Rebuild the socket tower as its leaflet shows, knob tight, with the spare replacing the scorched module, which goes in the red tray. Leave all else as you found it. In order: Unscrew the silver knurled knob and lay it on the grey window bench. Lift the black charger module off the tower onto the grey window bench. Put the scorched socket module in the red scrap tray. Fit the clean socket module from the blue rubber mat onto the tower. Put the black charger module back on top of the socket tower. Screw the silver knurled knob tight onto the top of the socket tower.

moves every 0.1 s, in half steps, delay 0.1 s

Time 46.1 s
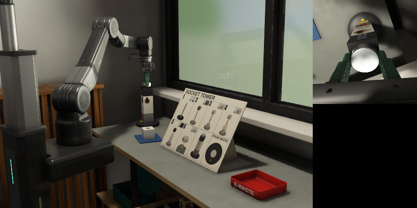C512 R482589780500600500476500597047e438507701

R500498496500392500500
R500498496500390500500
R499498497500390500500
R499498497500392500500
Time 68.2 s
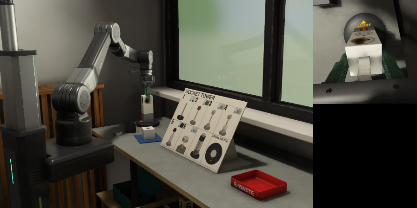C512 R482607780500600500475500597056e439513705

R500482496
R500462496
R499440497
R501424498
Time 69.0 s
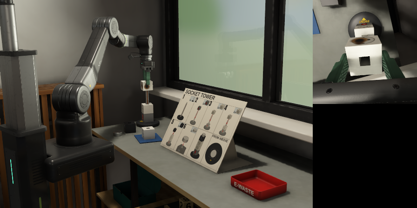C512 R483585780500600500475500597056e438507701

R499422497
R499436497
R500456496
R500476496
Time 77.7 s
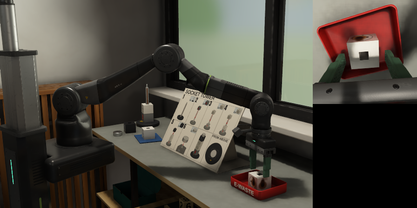C512 R582630557500600500469500595070e507534595

R436456544500502500503
R421464554
R416466558
R416468563
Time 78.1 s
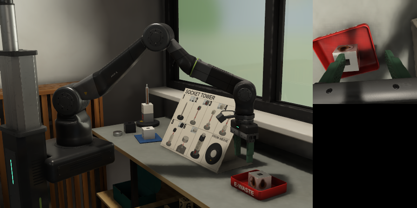C512 R568621567500600500470500595070e498515600

R417470565
R417474568500502500500
R418476571
R422478575
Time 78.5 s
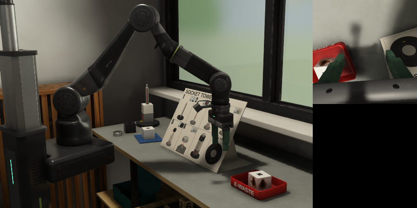C512 R550615582501600500471501596073e486498609

R426480577501502503503
R429484579
R430486582502500501504
R433488586
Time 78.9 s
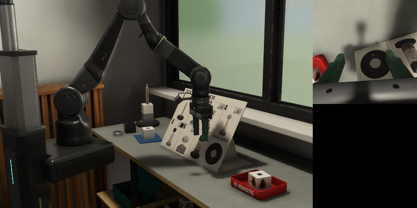C512 R535611600500600500472500596077e474488618

R436492588500502500500
R440496590
R443498592
R446500594
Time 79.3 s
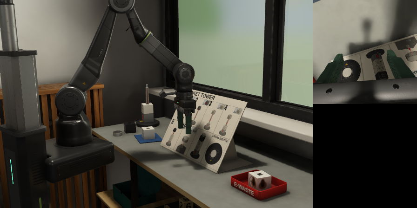C512 R521610619500600499472501596077e463481627

R447502597502502501503
R451504599
R455508599502500501504
R460510599
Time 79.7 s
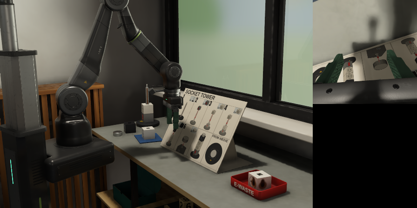C512 R511611641500600500473500596077e456478637

R461512600500502500504
R460512602
R460512602
R461512600
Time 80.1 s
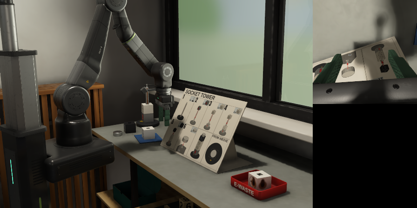C512 R502614663500600499474501597082e452479648

R463512601
R463512601
R463512601502502501503
R461512600
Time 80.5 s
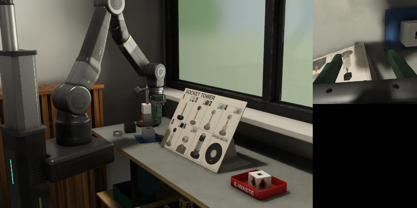C512 R494617685500600499474501597082e448481660

R461512600503500499504
R465512593503500499500
R471510580
R479506557
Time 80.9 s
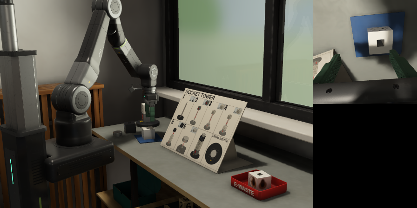C512 R486619707501600500475501597086e444485671

R487502534
R494500515
R498500503
hold
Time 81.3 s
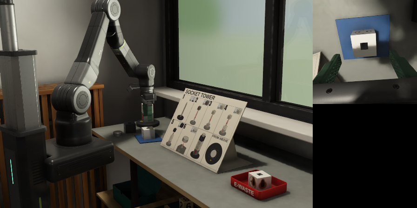C512 R484620713500600500475500597086e443487676

hold
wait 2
R502500497
hold
hold
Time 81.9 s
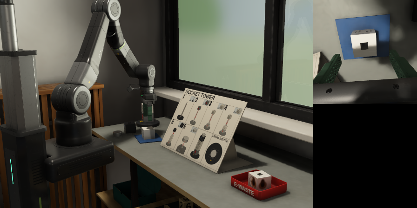C512 R484620713500600500475500597086e443487676

hold
R499508497
R499522497500500500494
R499540497
R499552497
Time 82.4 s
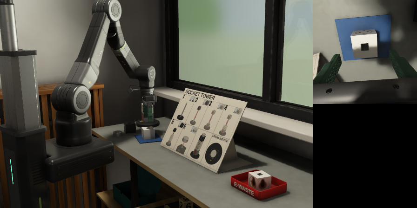C512 R484623713500600500475500597086e444489678

R499552497
R499544497
R499532497
R499522497
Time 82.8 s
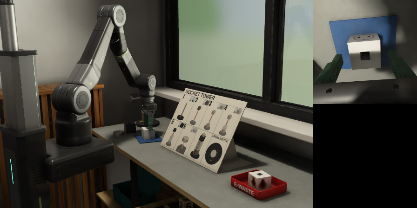C512 R484634713500600500475500597080e448495684

R499512497
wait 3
R498498499500500500460
R498498499500500500460
R500498500500500500460
hold
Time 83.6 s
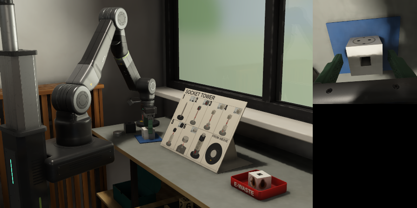C512 R484637713500600500475500597080e449497686

hold
R499500497500500500460
R499500497500500500490
R499500497500500500490
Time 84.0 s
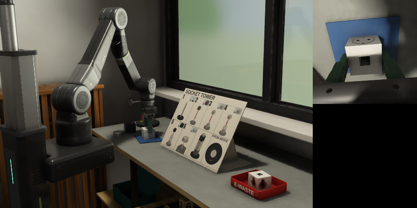C512 R484637713500600500475500597056e449497686

R499494497500500500490
R499482497
R499462502
R498438508
R499422522
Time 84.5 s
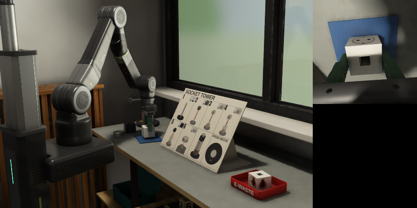C512 R484633713500600500475500597056e448495684

R499418543
R497420558
R497422565
R496422567
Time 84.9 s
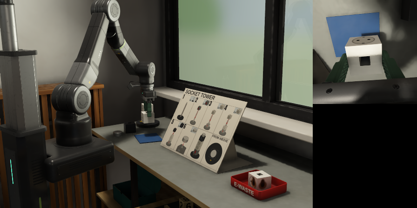C512 R484616722500600500475500597056e441488678

R496422567
R497422565
R497422565
R496422567
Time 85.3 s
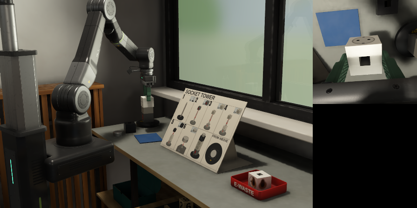C512 R484599737500600500475500597056e437486678

R496424567
R497428570
R498436577
R495448585
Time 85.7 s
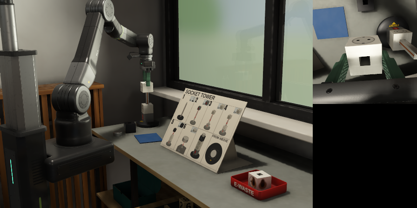C512 R483582752500600500475500597056e436488681

R497464590
R497478586
R498490572
R499502550
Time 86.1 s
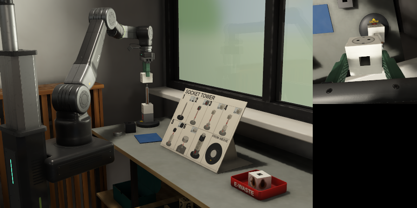C512 R483574772500600499475501597056e437498693

R498512524
R499512506
R500504500
hold
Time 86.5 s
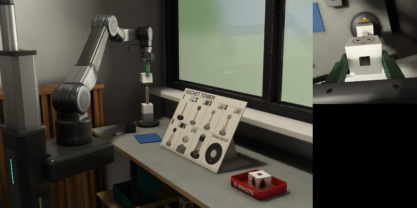C512 R483576780500600500475500597056e437505699

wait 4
R500496496
hold
hold
hold
R499506497
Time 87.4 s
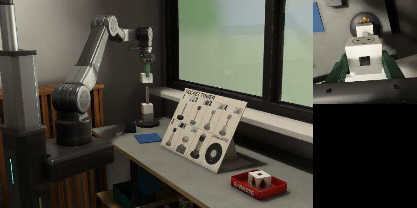C512 R483576780500600500475500597056e437505699

R499516497
R499522497
R500524496
R502526497
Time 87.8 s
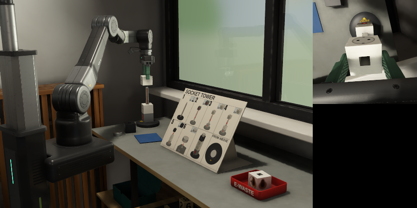C512 R483580780500600500475500597056e438505700

R502528497
R499538497
R499548497
R499560497
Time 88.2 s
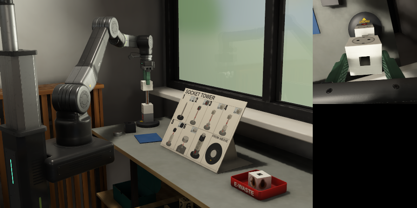C512 R483588780500600500475500597056e438507701

R499568497
R499566497
R501554498
R500538496
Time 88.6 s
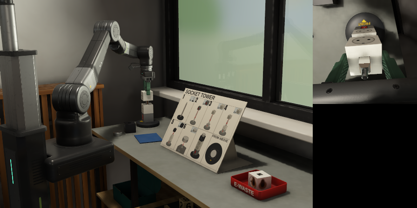C512 R483603780500600500475500597056e439511704

R500522496502500501522
hold
hold
hold
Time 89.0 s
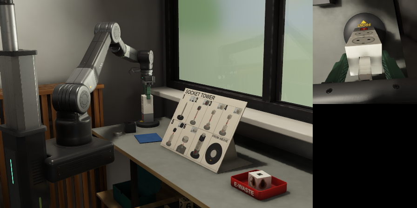C512 R483607780500600500475500597064e440513705

hold
hold
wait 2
R499488497
R499474497500500500506
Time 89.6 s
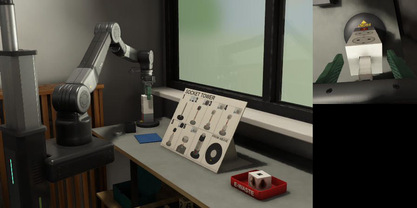C512 R483607779500600500475500597078e440513705

R499450497
R498434496500500500507
R486438492
R470456483500500500504
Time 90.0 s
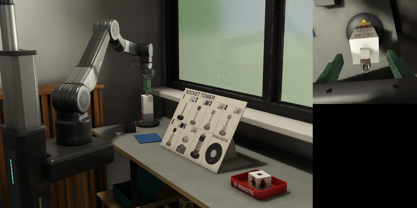C512 R482596779500600500475500597085e439509703

R449482469
R435508456
R438536446
R454556439
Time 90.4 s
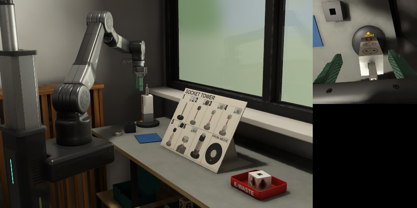C512 R470595772500600500475500597082e433500697

R467570437
R476576438500500500503
R480576438
R480576438500500500504
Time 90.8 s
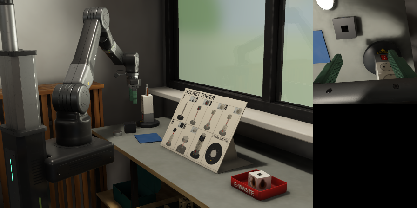C512 R463611759500600500475500597082e429496693

R482570443
R484558452
R489540464
R492524477
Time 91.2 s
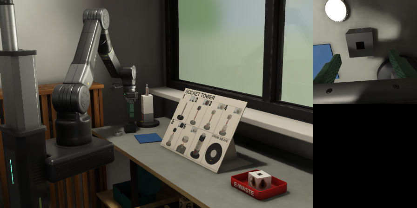C512 R459626748500600500475500597086e429497694

R497510489
hold
hold
R499508497
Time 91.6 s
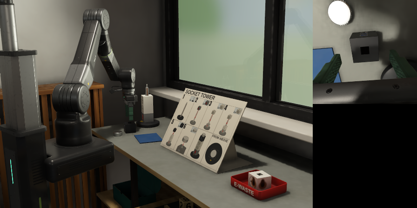C512 R459628746500600500475500597086e429498695

R499522497500500500495
R501542498
R501554498
R499552497
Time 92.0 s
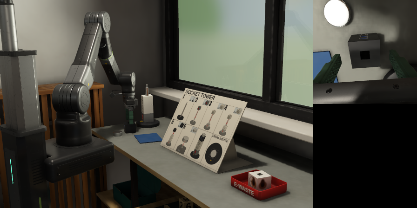C512 R459635746500600500475500597086e430501698

R499542497
R499532497
R501522498
R501510498
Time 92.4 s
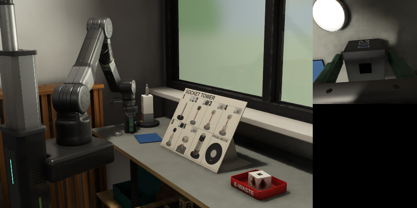C512 R459644746500600500475500597081e431507703

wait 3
R499498497500500500460
R499498497500500500460
R499498497500500500460
hold
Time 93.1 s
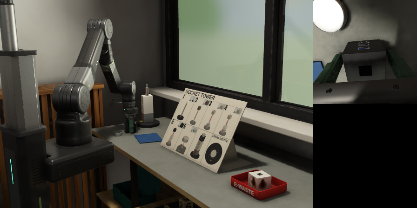C512 R459645746500600500475500597081e431508704

R501498498500500500460
R501498498500500500460
R501500498500500500490
R499500497500500500490
R499492497500500500490
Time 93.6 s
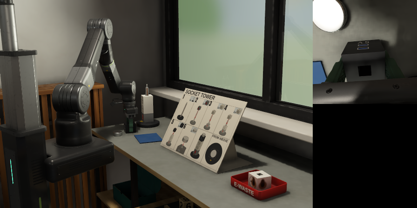C512 R459645746500600500475500597056e431508704

R499482497
R502460501
R502434504
R505414512
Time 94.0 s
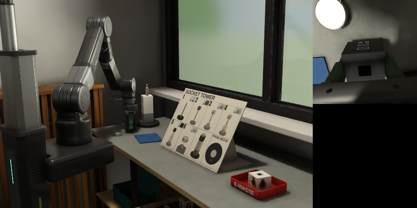C512 R459639747500600500475500597056e431506702

R508406526
R512402535
R514402540
R516404541
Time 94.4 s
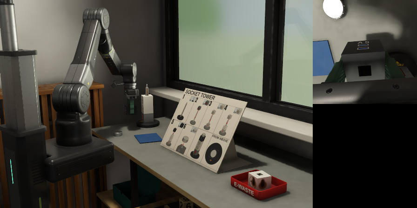C512 R461618753500600500475500597056e429497694

R514404540
R514404540
R514404540
R517406539
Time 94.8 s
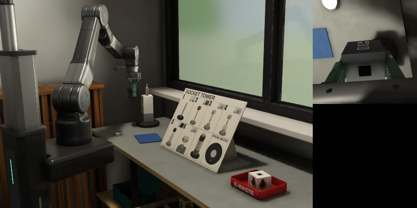C512 R464597762500600500475500597056e428493690

R518406540
R529420542
R546446545
R559478543
